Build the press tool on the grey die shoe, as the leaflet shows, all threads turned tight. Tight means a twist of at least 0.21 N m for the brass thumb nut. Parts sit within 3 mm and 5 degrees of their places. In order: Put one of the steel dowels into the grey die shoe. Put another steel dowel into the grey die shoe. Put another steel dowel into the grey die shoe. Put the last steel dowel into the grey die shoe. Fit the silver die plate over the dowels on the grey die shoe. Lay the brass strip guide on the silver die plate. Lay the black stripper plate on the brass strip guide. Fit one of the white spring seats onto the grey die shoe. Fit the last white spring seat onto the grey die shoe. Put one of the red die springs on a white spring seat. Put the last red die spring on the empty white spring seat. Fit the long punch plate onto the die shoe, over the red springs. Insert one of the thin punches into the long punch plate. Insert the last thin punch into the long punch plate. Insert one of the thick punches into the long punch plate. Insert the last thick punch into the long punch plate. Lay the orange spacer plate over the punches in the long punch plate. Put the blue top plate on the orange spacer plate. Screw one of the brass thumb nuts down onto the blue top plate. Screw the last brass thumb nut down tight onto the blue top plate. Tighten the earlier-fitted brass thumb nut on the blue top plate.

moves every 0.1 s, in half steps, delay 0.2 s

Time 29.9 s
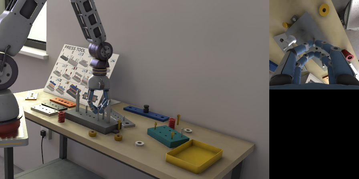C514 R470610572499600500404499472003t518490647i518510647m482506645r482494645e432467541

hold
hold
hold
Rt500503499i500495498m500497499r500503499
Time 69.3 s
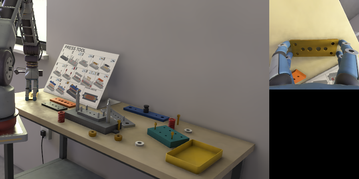C514 R372626660500600499478501597126t518426646i518574646m482574646r482426646e378493596

Ri500496501m500493501r500507501
Ri500493501m500493501r500501501
Rm500498501
Rt500503501i500497501m500496501r500504501
Rt500510504i500489504m500487504r500515504
Rt500517505i500478506m500476505r500526505
Rt500521505i500470506m500468505r500532505
Rt500519504m500469505
Ri500470505m500469505
R500500500
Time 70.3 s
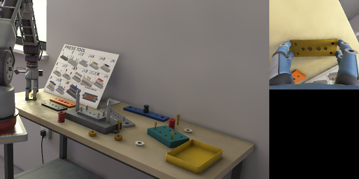C514 R372626660499600499478501597126t518429647i518571647m482571646r482429646e378493596

R500498500
R500490500
R500480498500498500500
R508458491500496500500
R522440482500492500500
R542428466500488500500
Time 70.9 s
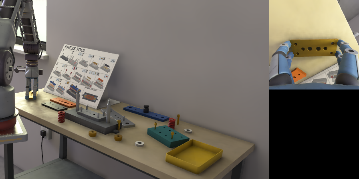C514 R372622659500600499476501597126t518429647i518571647m482571646r482429646e379490593

R557432448500486500500
R570438439500484500500
R572446435500484500500
R575454433500484500500
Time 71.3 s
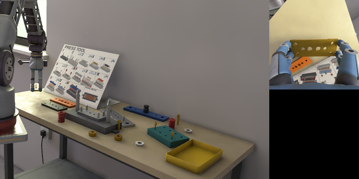C514 R385606648499600499465500594126t518429647i518571647m482571646r482429646e385478582

R577458434498484500500
R579462432498484500500
R579464430498484498500
R579466430498484498500
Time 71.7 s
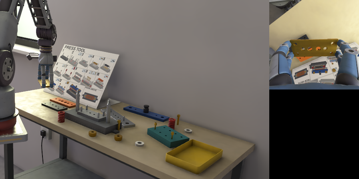C514 R399599636499600499456500590126t518429647i518571647m482571646r482429646e392468569

R579468430498484500500
R579472430500484500500
R580474428500484500500
R582476429498484498500
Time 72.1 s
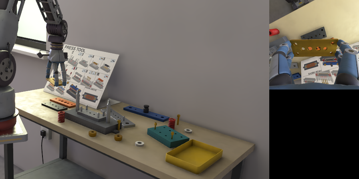C514 R418592619499600500444500583126t518429647i518571647m482571646r482429646e398462556

R582478429498486498500
R582482429498486498500
R584484429498484500500
R584490429498484500500
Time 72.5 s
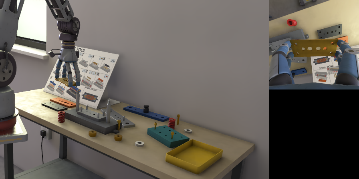C514 R436588603499600499435500576126t518429647i518571647m482571646r482429646e402459545

R584492429500484498500
R582500429500484498500
R581508431498484500500
R574526437498486500500
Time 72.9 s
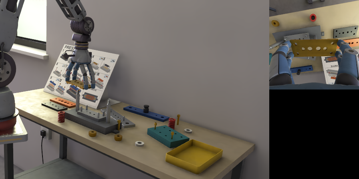C514 R453587588499600500426499568126t518429647i518571647m482571646r482429646e407457538

R561544449498488498500
R535562470498492498500t500517504m500468505r500532505
R514570491498496498500
R502564500
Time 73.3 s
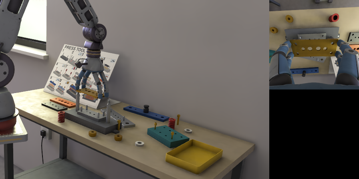C514 R463598579499600499421500562126t518429647i518571647m482571646r482429646e416460539

R500548502
R500526502500500500500
hold
hold
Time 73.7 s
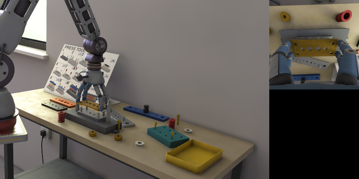C514 R463606579499600499421500561126t518429647i518571647m482571646r482429646e423464545

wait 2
R502502500
R502506500
R502508500498500502500
R500508500
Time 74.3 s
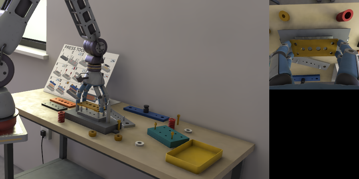C514 R464607579499600499421500561126t518429647i518571647m482571646r482429646e424465545

R500510500500500500500
R500512500
R500516500
R500520500
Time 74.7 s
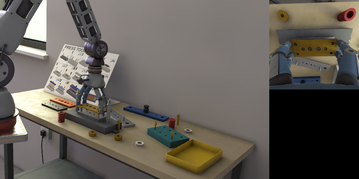C514 R464610579499600498421500562126t518429647i518571647m482571646r482429646e426466547

R500516500
R500512500
hold
hold
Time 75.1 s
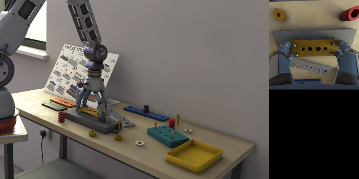C514 R464614579499600498421500562126t518429647i518571647m482571646r482429646e428468549

R500498500
hold
R500500500t500512503i500478505m500476505r500524505
R500498500t500504501i500493502m500492502r500508502
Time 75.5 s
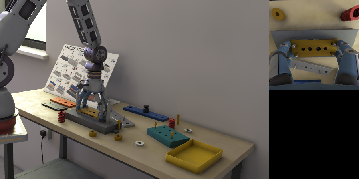C514 R464614579499600498421500562126t518429647i518571647m482571646r482429646e428468549

Rt500499500i500501500m500501500r500499500
hold
Ri500501500m500501500
Rt500500501r500500501
R500494500t500497499i500502499m500502500r500498500
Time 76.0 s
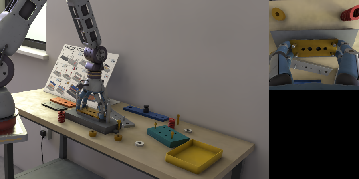C514 R464614579499600498421500562126t518427647i518573646m482573646r482427646e428468549

R500474500t500493497i500506498m500507498r500493498
R500450500t500491495i500509496m500509496r500491496
R498426500t500492495i500509495m500509495r500492495
R495414503
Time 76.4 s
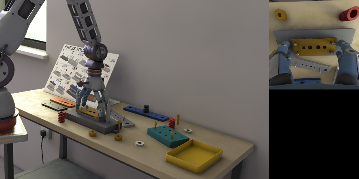C514 R464608579499600498421500561126t518420644i518578644m482579644r482421644e425466546

R483408513m500503498
R466410526
R447424542
R434444556
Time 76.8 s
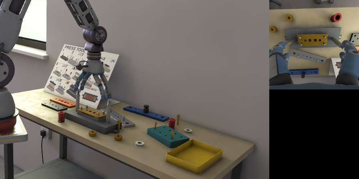C514 R459587583500600498421501562126t518416641i518584641m482584641r482416641e412458537

R424466562
R420482565
R417498569502500500500
R417510569
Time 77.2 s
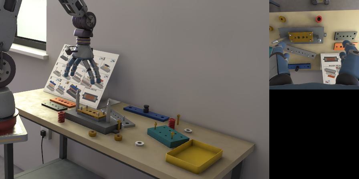C514 R445581595500600498421501562126t518416641i518584641m482584641r482416641e403456537

R419526567502500502500
R422538564
R427550561
R431560558
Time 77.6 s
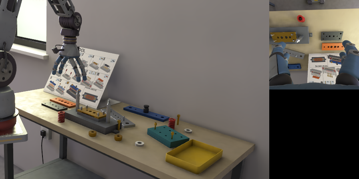C514 R428586609500600498421501562126t518416641i518584641m482584641r482416641e400458545

R441574551
R451584543
R463594533502500500500
R473596523
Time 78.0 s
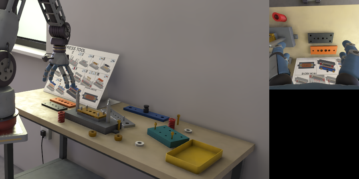C514 R415600620500600498421501562126t518416641i518584641m482584641r482416641e399465561

R485584513
R493564505
R498534502502500500500
hold
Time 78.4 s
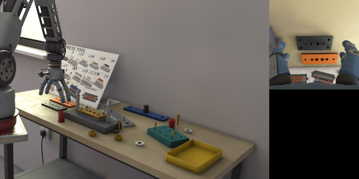C514 R411619623500600498421501562126t518416641i518584641m482584641r482416641e400474575

hold
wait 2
R500510498t500506503i500497502m500496502r500503502
R502520498t500506504i500495503m500495503r500504503
R502528498m500495503r500504503
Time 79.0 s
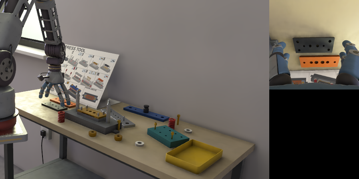C514 R411620623500600499421500562126t518417641i518584641m482584641r482417641e400475576

R500526500t500499500i500499501m500499501r500501501
R500520500t500506502i500490504m500490504r500510504
R500512500t500500499i500500501m500499501r500502501
Rt500502500i500496501m500496501r500505502
